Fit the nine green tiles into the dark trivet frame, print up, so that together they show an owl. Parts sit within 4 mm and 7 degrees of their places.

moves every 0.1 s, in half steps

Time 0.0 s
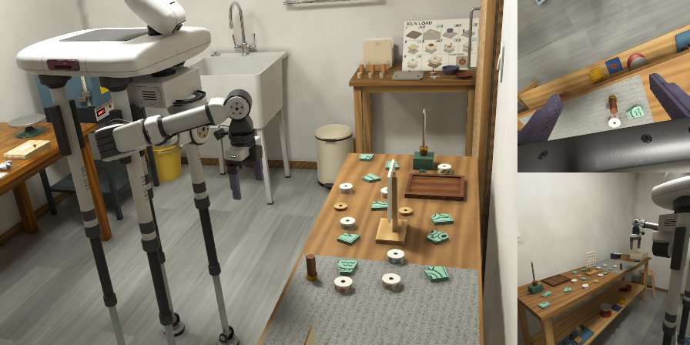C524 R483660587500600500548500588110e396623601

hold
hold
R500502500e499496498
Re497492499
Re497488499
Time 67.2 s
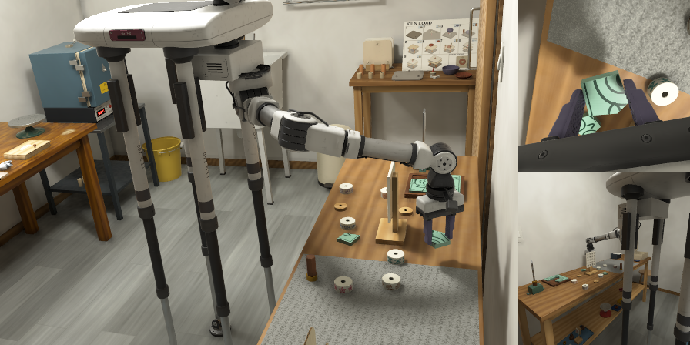C524 R606702573500600499405500470050e519624586

R536500625503456501500e529504511
R536500625503454501500
R535500623500454500500
R537500622500456500500
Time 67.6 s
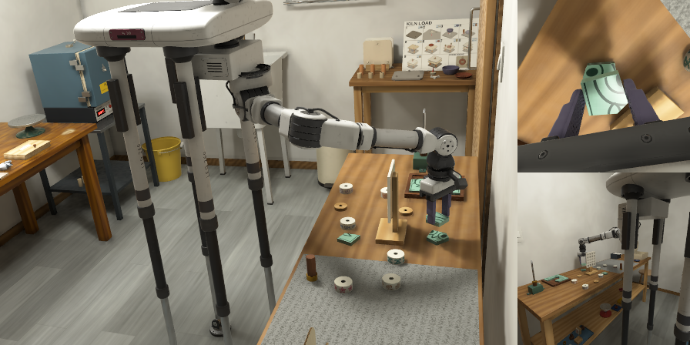C524 R614702600500600500420500440050e526624589

R537500622502456499500
R536500625502456499500
R535500623500456500500
R535500623500456500500
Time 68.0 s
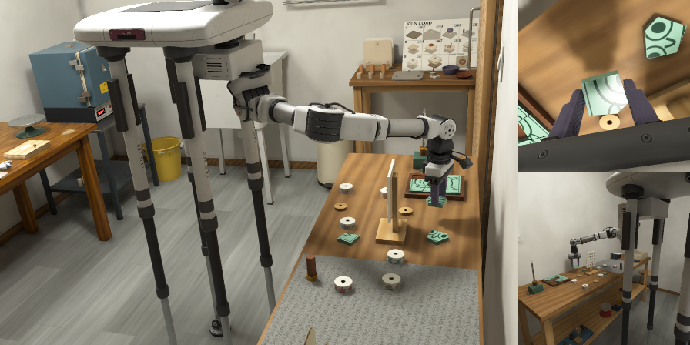C524 R622702627500600500445500417050e539624596

R535500623500456500500
R535498623500458500500
R535498623500472500500
R535500623500486500500
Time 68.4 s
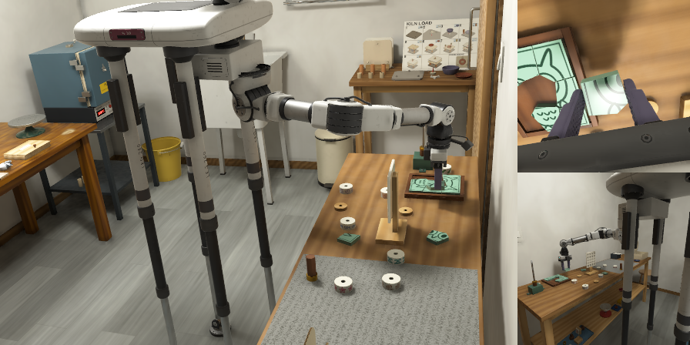C524 R629702654500600499470499404050e554625608

R535500623502494499500
R534502622
R530506612
R528514595
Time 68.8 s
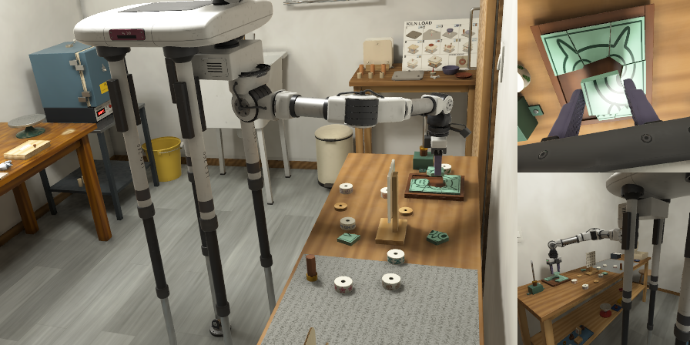C524 R637703680500600500473500404050e567627625

R518526563
R509536532500500500500
R503532510
R501520502
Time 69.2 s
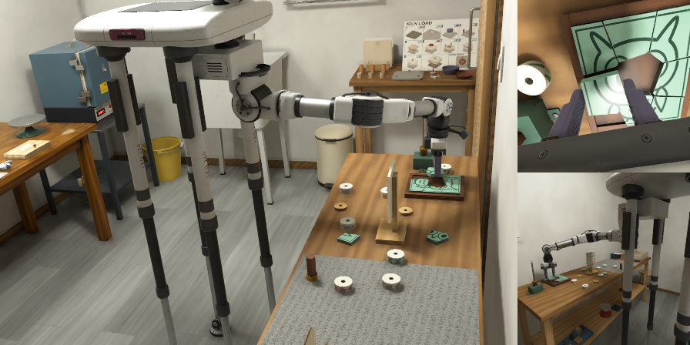C524 R640709689500600500473500404050e571631633

hold
hold
hold
R498500501
R498504501
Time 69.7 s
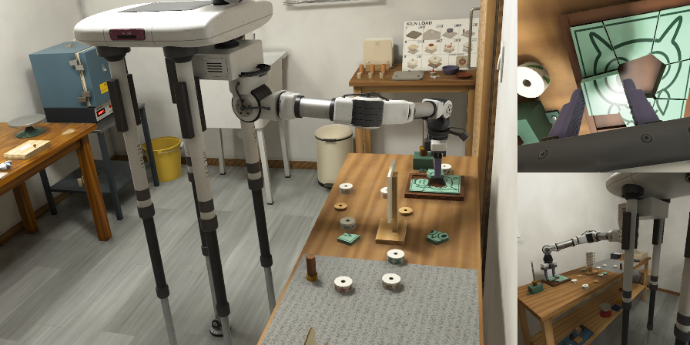C524 R640710689500600500473500404050e571631633

R498506501
R500506500
R500506500
R500508500
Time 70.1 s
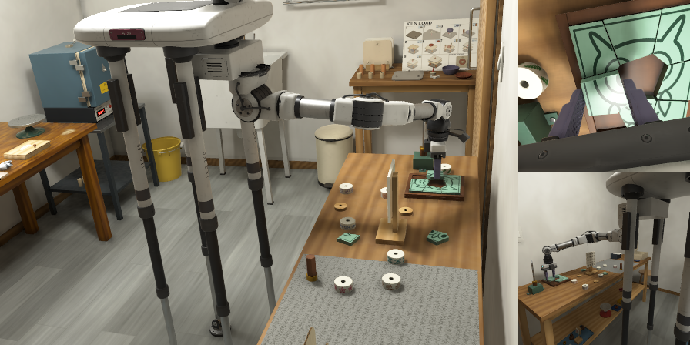C524 R639712689500600500473500404050e571632633

R498510501
R500510500
R500510500
R499510498
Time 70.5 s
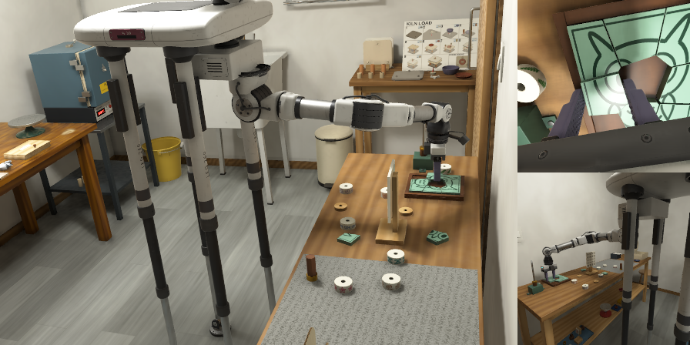C524 R639714689500600500473500404050e571633634

R500508500
R500504500
R500504500500498500510
R500504500500498500507
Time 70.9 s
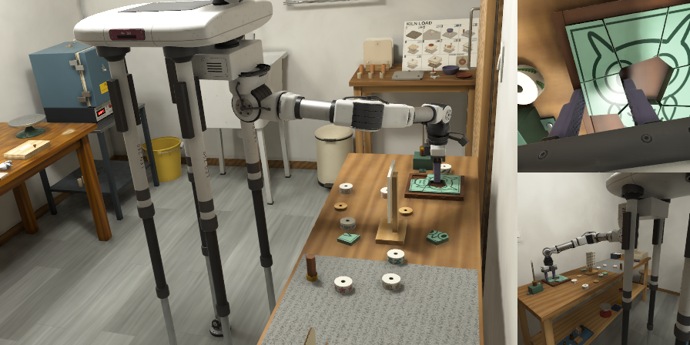C524 R639715689500600500473500404050e571634634

hold
R500500500
hold
hold
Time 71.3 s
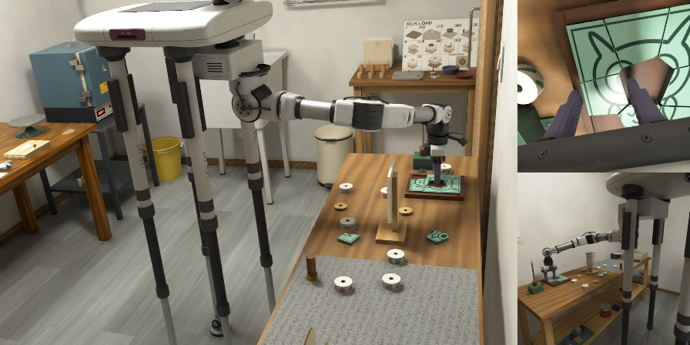C524 R639715689500600500474500403057e571634634

hold
hold
hold
R500486500
R497470499500498500507
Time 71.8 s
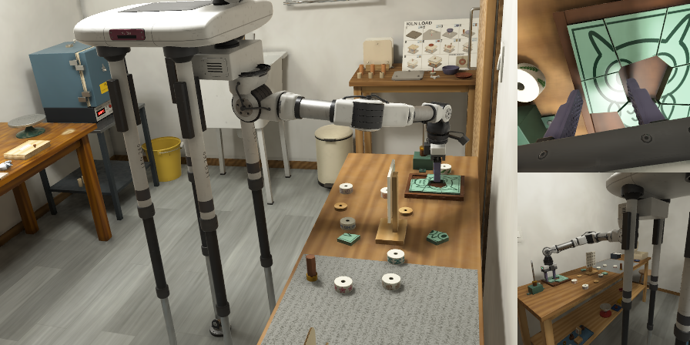C524 R639713689500600500474500403057e571633634

R488452495500484500500
R472442491500464500500
R446452483500440500500
R425472474501422502500
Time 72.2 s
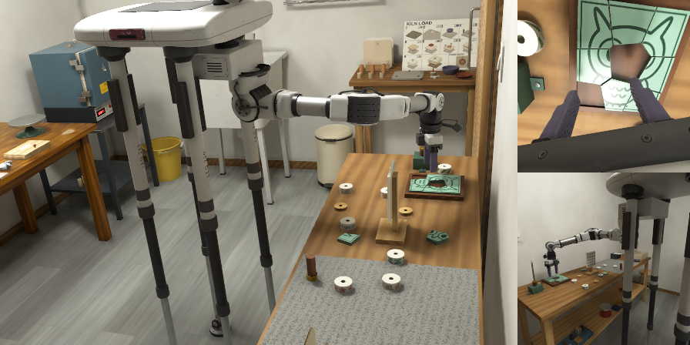C524 R630703686500600500507500400064e567626627

R417488469501414502500
R415496466501414502500
R414500464501414502500
R416500459501414502500
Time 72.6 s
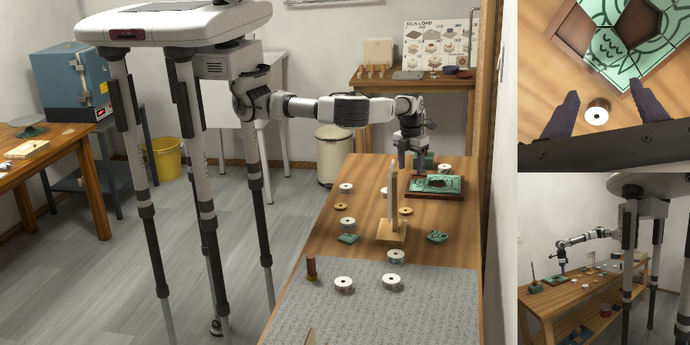C524 R612702679500600500566500425064e557623612

R418500455501412502500
R420500454500412500500
R422500450500414500500
R425500447499414503500
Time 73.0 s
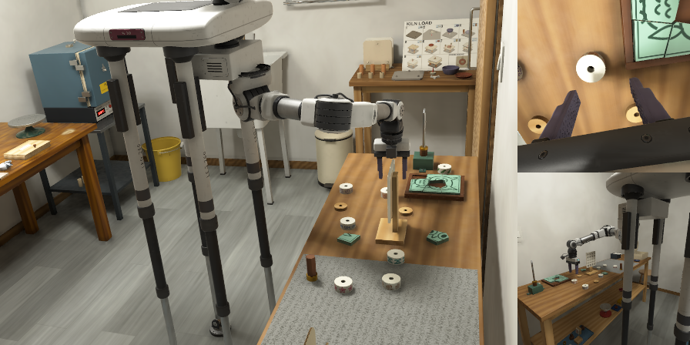C524 R594702668501600500598499481064e543620600

R426500444499414503500
R428500440501414502500e420490454
R430500436500412500500e412490456
R434500434500412500500
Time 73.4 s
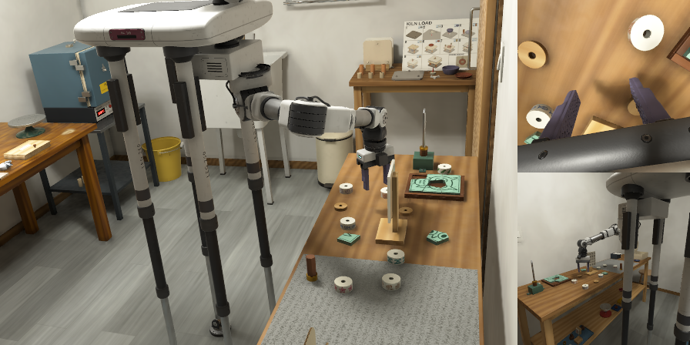C524 R579702655501600500589499545064e526617590

R436500431499414503500
R438500425499418503500
R435500415498444501500
R433500405500472500500
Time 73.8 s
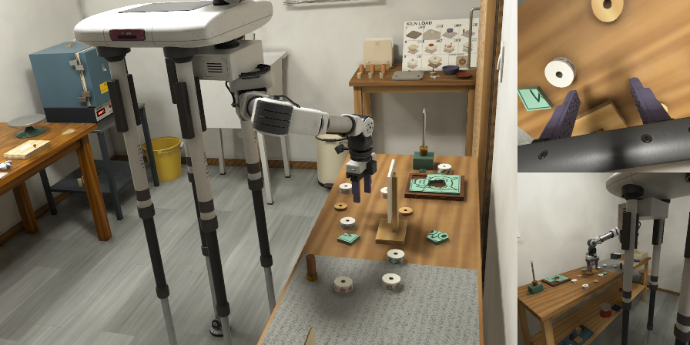C524 R565702638500600500558500582064e503611584

R436500398
R440500396
R447502401
R457504414
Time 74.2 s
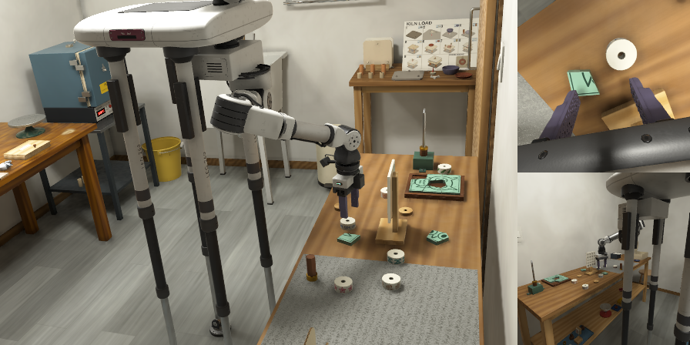C524 R552702616500600501556499583064e478607584

R471516438
R484528461
R494528482
R500520496
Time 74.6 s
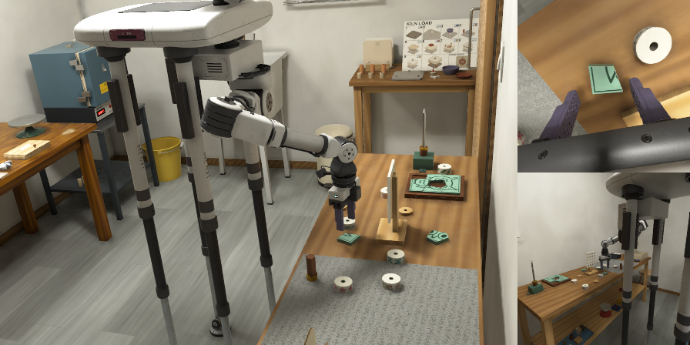C524 R549707609500600501556499583064e471609585

R500512500
hold
hold
hold
R501516502e502516496
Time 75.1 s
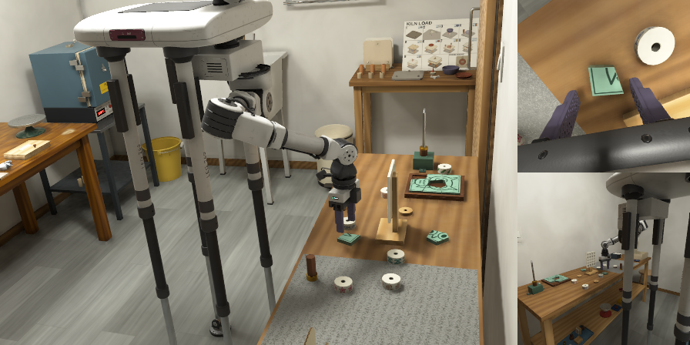C524 R549708609500600500556500583064e472609585

R501534502500500500494e510528494
R500540500e513530495
R499536498e507526496
R498526501500500500500
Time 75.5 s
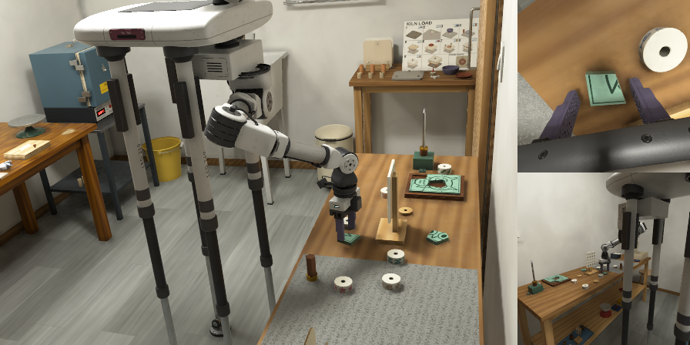C524 R549716609500600500556500583064e473615583

R500516500
hold
R500502500500500500460
R498500501500500500460
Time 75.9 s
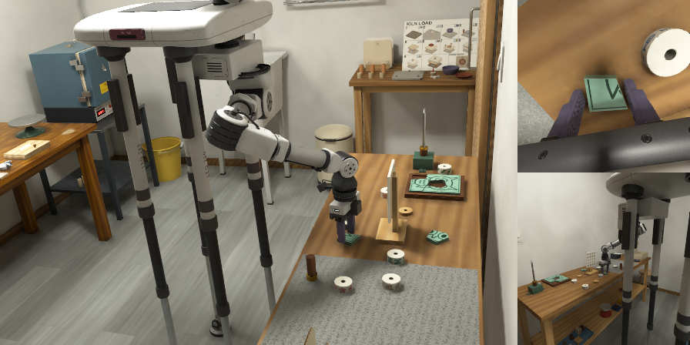C524 R549718609500600500556500583044e474617583

R497500502500500500460
R498500501500500500490
R500500500500500500490
R500500500500500500490
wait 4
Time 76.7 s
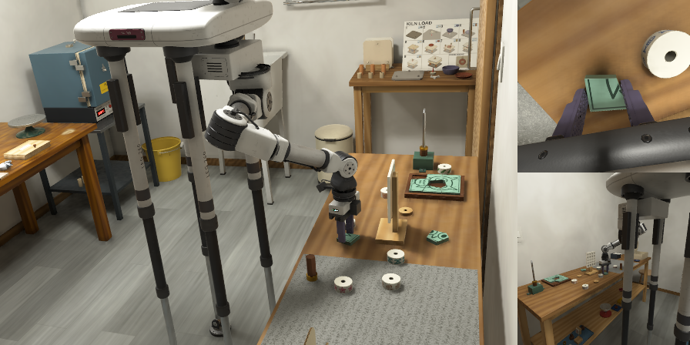C524 R549718609500600500556500583043e473617583

R500486500
R501470502
R503444505
R510428517
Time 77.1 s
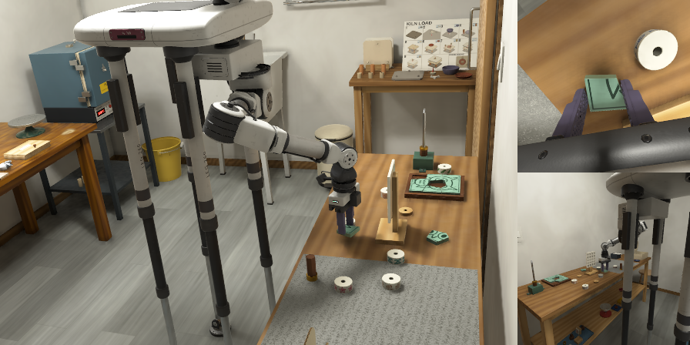C524 R549709610500600500556500583043e472612584

R529440550
R549464585
R565484603
R570494608500504500500
